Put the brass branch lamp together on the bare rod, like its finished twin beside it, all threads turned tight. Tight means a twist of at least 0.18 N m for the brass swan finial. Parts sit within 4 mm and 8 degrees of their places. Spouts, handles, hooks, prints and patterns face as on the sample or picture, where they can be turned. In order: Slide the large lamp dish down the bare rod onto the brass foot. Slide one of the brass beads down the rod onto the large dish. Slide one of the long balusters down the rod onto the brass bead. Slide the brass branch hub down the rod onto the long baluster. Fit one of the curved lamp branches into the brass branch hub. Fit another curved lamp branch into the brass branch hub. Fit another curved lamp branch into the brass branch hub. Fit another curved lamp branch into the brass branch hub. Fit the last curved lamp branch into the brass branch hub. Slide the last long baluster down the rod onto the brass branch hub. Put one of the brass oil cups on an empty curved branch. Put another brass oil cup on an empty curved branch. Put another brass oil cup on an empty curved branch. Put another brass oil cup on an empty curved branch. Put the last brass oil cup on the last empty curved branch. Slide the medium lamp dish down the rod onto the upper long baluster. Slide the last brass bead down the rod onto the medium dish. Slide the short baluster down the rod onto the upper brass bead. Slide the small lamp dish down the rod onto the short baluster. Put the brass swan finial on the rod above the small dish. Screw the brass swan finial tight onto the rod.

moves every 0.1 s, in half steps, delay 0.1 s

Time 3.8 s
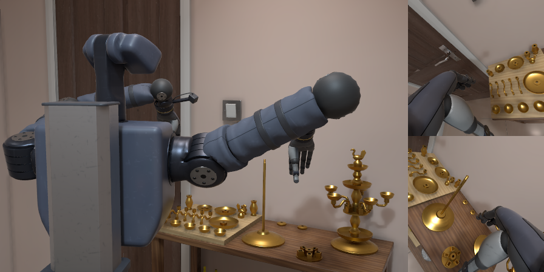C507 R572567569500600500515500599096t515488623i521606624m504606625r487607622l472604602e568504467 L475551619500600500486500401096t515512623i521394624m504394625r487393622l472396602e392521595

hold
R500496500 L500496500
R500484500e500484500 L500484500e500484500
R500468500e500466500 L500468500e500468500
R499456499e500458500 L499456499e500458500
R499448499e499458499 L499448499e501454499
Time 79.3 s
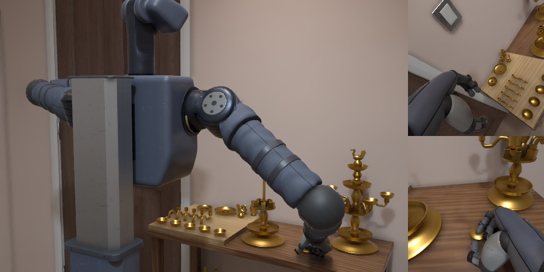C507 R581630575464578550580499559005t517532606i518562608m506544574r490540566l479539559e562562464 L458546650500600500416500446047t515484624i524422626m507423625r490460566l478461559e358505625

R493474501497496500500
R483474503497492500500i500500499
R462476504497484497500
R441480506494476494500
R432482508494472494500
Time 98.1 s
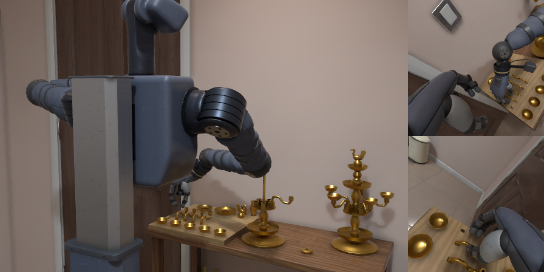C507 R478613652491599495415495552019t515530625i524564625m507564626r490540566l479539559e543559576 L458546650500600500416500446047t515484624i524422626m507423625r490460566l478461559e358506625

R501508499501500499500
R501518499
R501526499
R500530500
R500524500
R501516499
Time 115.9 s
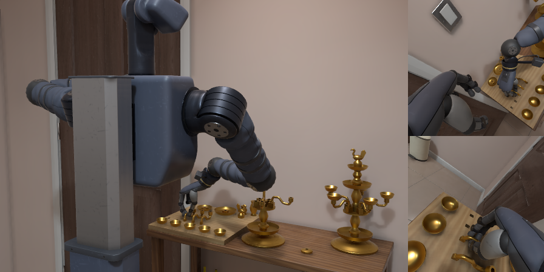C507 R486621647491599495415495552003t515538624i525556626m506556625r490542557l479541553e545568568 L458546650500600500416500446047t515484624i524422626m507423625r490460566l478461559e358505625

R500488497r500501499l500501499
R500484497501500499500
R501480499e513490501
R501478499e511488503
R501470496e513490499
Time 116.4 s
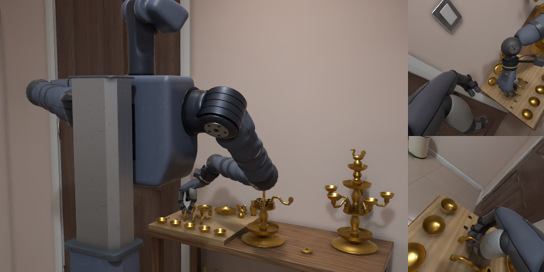C507 R486618647493600498415495552003t515538624i524556626m506556625r490542556l478542551e547566568 L458547650500600500416500446047t515484624i524422626m507423625r490460566l478461559e358506625

R500460489500502500500e518490496
R506450469500506500500e540492480
R514440443500508500500
R531428429501512501500
R550420428501514501500
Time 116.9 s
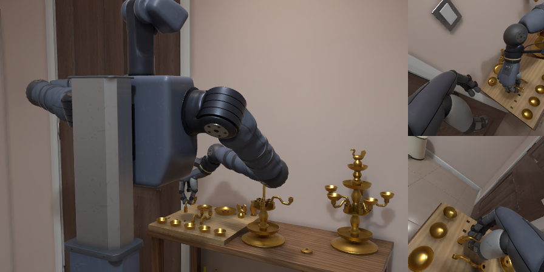C507 R488606640493600498417495556003t515538624i524556626m506556625r490542556l478542551e556564564 L458547650500600499416500446047t515484624i524422626m507423625r490460566l478461559e358506625

R574424444500514500500
R596432469500512500500
R612446487500510500500
R620456499500510500500
R623466499499508499500
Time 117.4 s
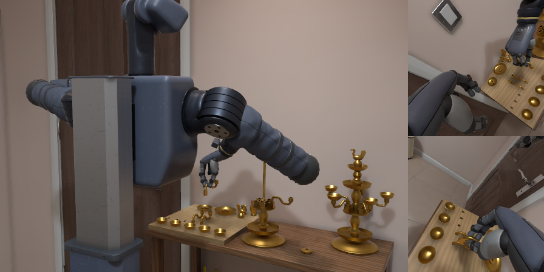C507 R513585628493600501425494566003t515538624i525556626m506556625r490542556l478542551e577556546 L458547650500600500416500446047t515484624i524422626m507423625r490460566l478461559e358506625

R624474495499508499500
R622478483500508500500
R619480469500508500500
R610484452500506500500
R596486441500506500500e531470421
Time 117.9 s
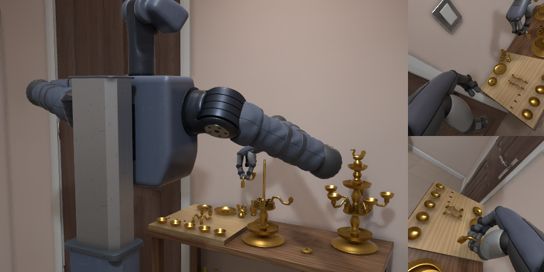C507 R543579625493600502430494571003t515538624i524556626m506556625r490542556l478542551e585550534 L458547650500600500416500446047t515484624i524422626m507423625r490460566l478461559e358506625

R574492444500506500500
R550498456499506499500
R526504475
R510506490
R503506497500500500500
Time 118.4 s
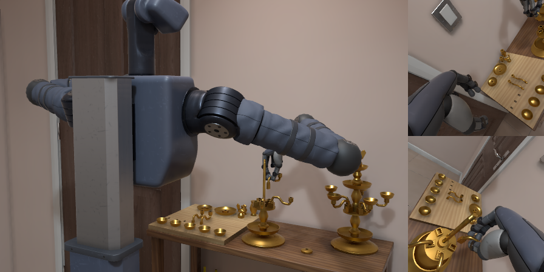C507 R561578612493600502434494575003t515538624i524556626m506556625r490542556l478542551e590545517 L458546650500600500416500446047t515484624i524422626m507423625r490460566l478461559e358506625

hold
hold
R500504497506502500500
R501510493510502501500
R503524492513502501500
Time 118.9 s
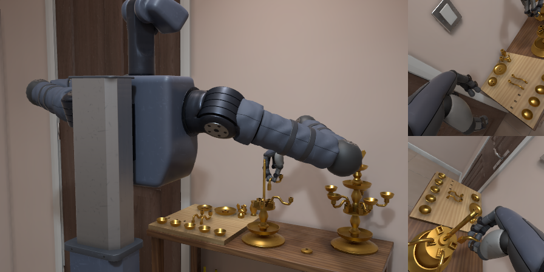C507 R562579611493600504434493575003t515538624i525556626m506556625r490542556l478542551e590545516 L458547650500600500416500446047t515484624i524422626m507423625r490460566l478461559e358506625

R501534493513504501500t502515495i497490496m500492496r500501500
R500532497
R500522500
R499514501
R499510501
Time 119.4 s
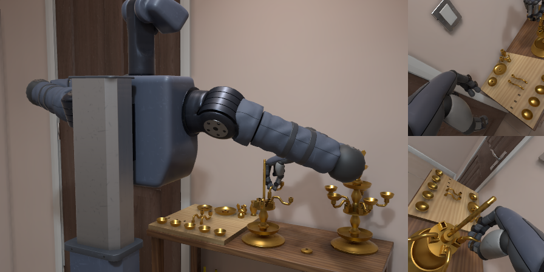C507 R562586610492599512436486575003t515538624i524555626m507555625r490543556l478542551e589547510 L459546650500600500416500446047t515484624i524422626m507423625r490460566l478461559e358506625

R500506500
hold
hold
hold
R500506500
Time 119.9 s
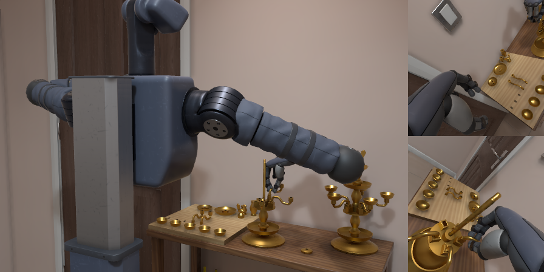C507 R562588611492599511436486575003t515538624i524555625m507555625r490543556l478542551e589548510 L458546650500600500416500446047t515484624i524422626m507423625r490460566l478461559e358506625

R500514500
R501516499500504500500
R501512496501512501500
R504506490500526500500
R506502486500542500500
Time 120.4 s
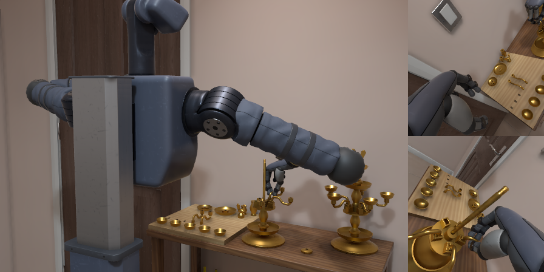C507 R562591610493599512441486580003t515538624i524555626m507556625r490543556l478542551e588549509 L458547650500600500416500446047t515484624i524422626m507423625r490460566l478461559e358506625

R506500480500554500500
R504500476500562500500
R501500476500566500500
R499500476500568500500
R496500476500568500500
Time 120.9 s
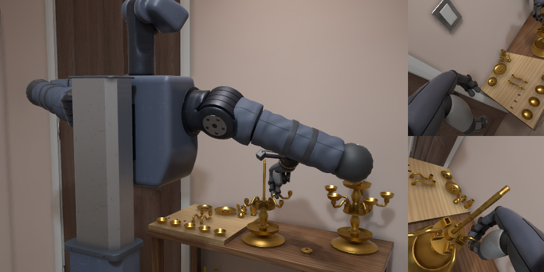C507 R564591605501599514491486599003t515538624i523555626m507555625r490543556l478542551e589544498 L458546650500600500416500446047t515484624i524422626m507423625r490460566l478461559e358506625

R493500476500568500500
R490500479500562500500
R492500483500554500500
R492500489500540500500
R493500493499524499500t502516494i498492497m499493497
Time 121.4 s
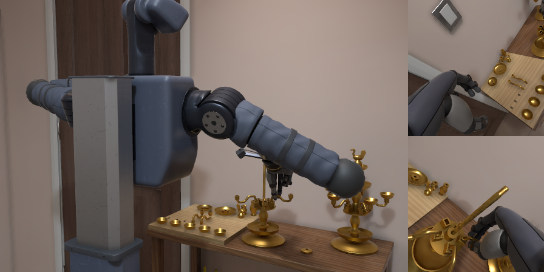C507 R562591599508599512548485587003t515538624i523555625m507555625r490543556l478542551e584556499 L458547650500600500416500446047t515484624i524422626m507423625r490460566l478461559e358506625

R496502496497512500500
hold
R500500500
hold
Rt502514495i499492497m499494497
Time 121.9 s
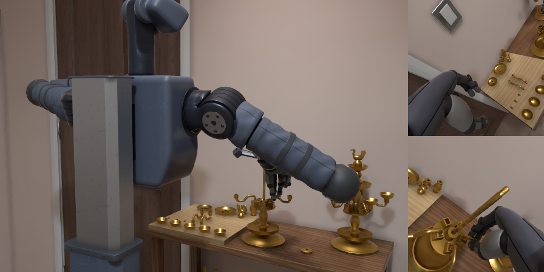C507 R562591598509599511552486584003t514538624i523555626m506556625r490543556l478542551e583558501 L458546650500600500416500446047t515484624i524422626m507423625r490460566l478461559e358506625

R500500500t501506498i500496499m500497499
Rt500499500i500501500m501500500
Rt500499500i499502500m500502500
Rt500498500i499503500m500503500
Rt500497500i500504500m500504500
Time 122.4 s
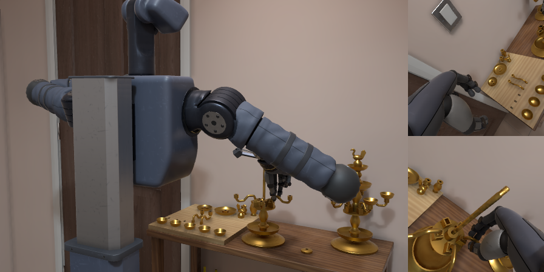C507 R562591598509599511552486584007t514536625i523557626m506557626r490543556l478542551e583558501 L458546650500600500416500446047t515484624i524422626m507423625r490460566l478461559e358506625

Rt500494500i500506500m500506500r500499502l500499501
Rt501495500i501505500r500498506l501498505
Rr500499504l500499503
Rr500497504l501498505
Rr500498504l500500503
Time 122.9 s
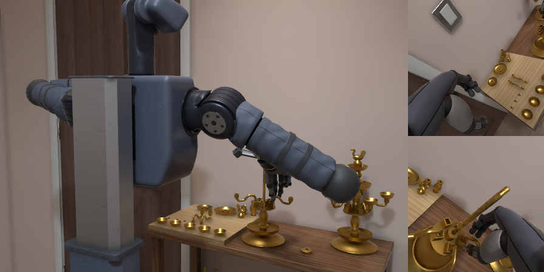C507 R562591598509599511552486584019t515530624i524564626m506564626r490541561l478541555e583558501 L458546650500600500416500446047t515484624i524422626m507423625r490460566l478461559e358506625

R500490500l500500502
R500476500l500500502
R507452510500496500500r500501502
R516428521500492500500
R518408535500486500500
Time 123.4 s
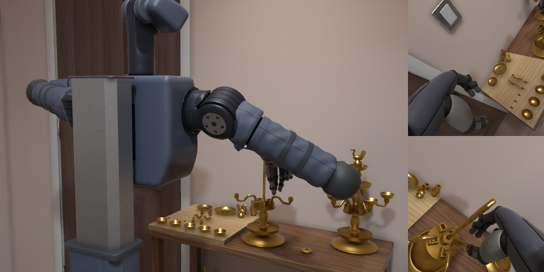C507 R563583600509599511551486585019t515530624i524564626m506564626r490540565l478540559e584556503 L458546650500600500416500446047t515484624i524422626m507423625r490460566l478461559e358506625

R517396548500478503500l501499501
R497404554500470503500
R470424552500466503500
R439454547499464504500
R409484539497462503500
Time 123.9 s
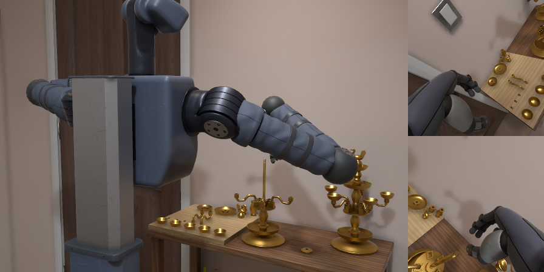C507 R561559613503599512528487595019t515530624i524564626m506564626r490540566l479539560e588550518 L458546650500600500416500446047t515484624i524422626m507423625r490460566l478461559e358506625

R390510531499462501500
R381526522500464503500
R381536514500466503500e469528548
R383542510500468503500e466528545
R387548508497468503500
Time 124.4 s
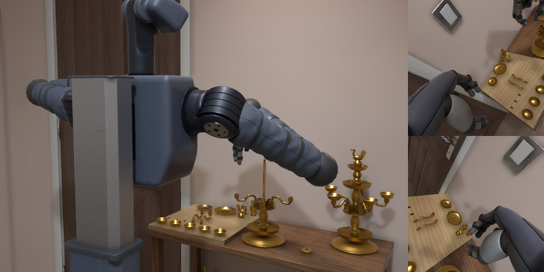C507 R526566620497599510491489599019t515530624i524564626m506564626r490540566l479539560e579557538 L458546650500600500416500446047t515484624i524422626m507423625r490460566l478461559e358505625

R388554507497468503500
R397562513497464503500
R407572520497460503500
R426582531497456503500
R448590541497450503500
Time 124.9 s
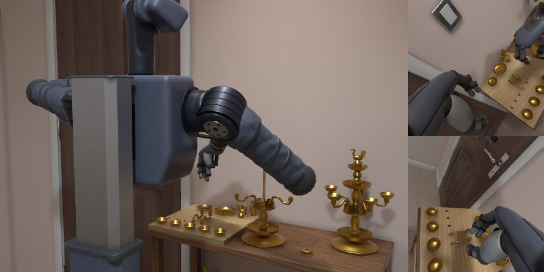C507 R501582624493600505460492591019t515530624i524564626m506564626r490540566l479539560e569565546 L458546650500600500416500446047t515484624i524422626m507423625r490460566l478461559e358505625

R470592552497448503500
R484592561497448503500
R493586561496452501500
R498574555497458500500
R501554541499468501500
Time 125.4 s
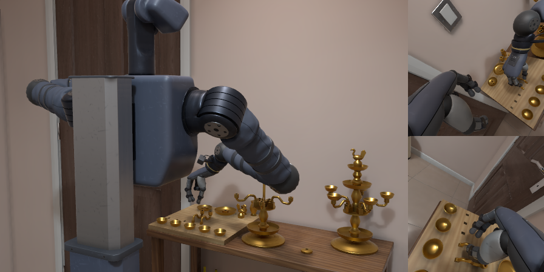C507 R494606638491600497423495563019t515530624i524564626m506564626r490540566l479539560e560566557 L458546650500600500416500446047t515484624i524422626m507423625r490460566l478461559e358505625

R503534525500478500500
R501518513
hold
R503500500500500500500
hold
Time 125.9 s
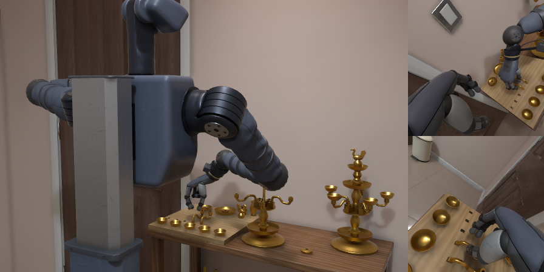C507 R494613643491599495415495552019t515530624i524564626m506564626r490540566l479539560e553566563 L458546650500600500416500446047t515484624i524422626m507423625r490460566l478461559e358505625

R500500500
R500506500
R501514499
R503524497
R501530499
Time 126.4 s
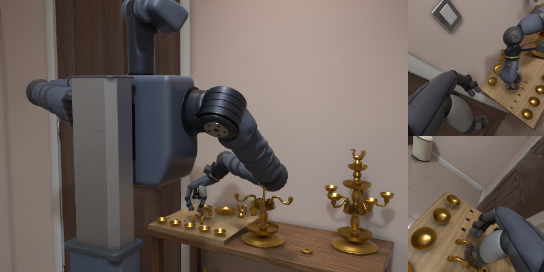C507 R494615643491599495415495552019t515530624i524564626m506564626r490540566l479539560e553566563 L458546650500600500416500446047t515484624i524422626m507423625r490460566l478461559e358505625

R500526500
R500520500
R500512500
hold
hold
